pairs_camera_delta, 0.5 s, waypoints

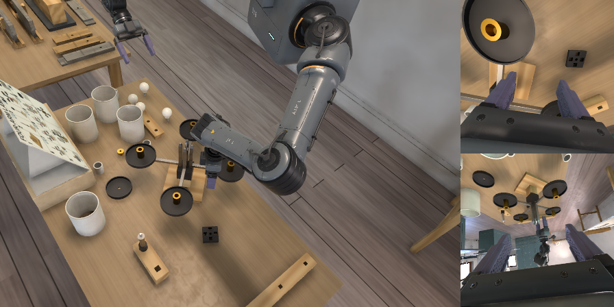R -337 -363 1215, 41 90 14, 78 -42 46, 94. L -65 80 1152, -12 62 77, -4 78 -63, 71. Base. Camera 1145, 12 -62 -77

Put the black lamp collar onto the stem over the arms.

R: position x=+0 y=+0 z=+0 | L: position x=+3 y=+117 z=-16 rotation rx=+0.7 ry=-3.3 rz=-4.3 grip=+8 | base forward=+0 left=+0 turn_left=+0.0
